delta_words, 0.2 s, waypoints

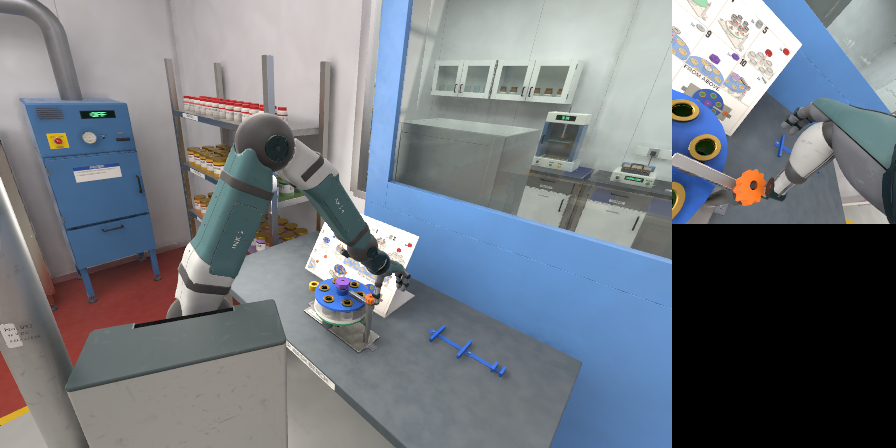R 182 554 783, 9 99 6, 81 -11 58, 86, tips 7 -8 122, 22 93 126, 4 93 125. Base. Camera 729, 2 40 92, 100 -5 0

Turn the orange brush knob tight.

R right 1 up 2 near 2 tipaway 0 close 19t509514502i499491500m500490500 B500500500
